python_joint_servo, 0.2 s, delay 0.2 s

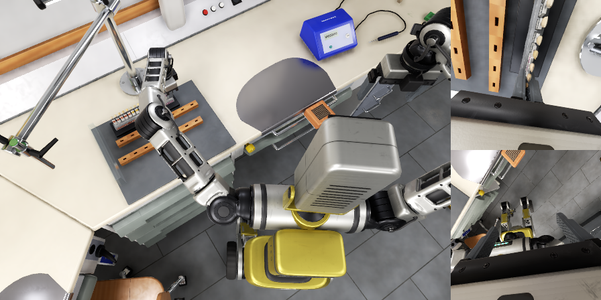R joints 169 28 -123 80 -27 115 -134, 295 -172 427, 0 0 -100, 0 -100 0, 110. L joints -57 137 28 57 -48 75 -61, 526 457 68, 0 0 -100, 83 55 0, 4. Torso joints 355. Base. Camera -135 212 1033, 40 1 -92, 3 -100 0
right.servo_j([2.953, 0.488, -2.153, 1.401, -0.469, 2.008, -2.344])
right.gripper.move(0.110)
left.servo_j([-0.999, 2.393, 0.487, 0.999, -0.844, 1.306, -1.066])
left.gripper.move(0.004)
torso.move(0.355)
base.move(0.000, 0.000, 0.000)

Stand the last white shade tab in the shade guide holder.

left.servo_j([-0.998, 2.392, 0.485, 1.002, -0.844, 1.302, -1.060])
left.gripper.move(0.026)
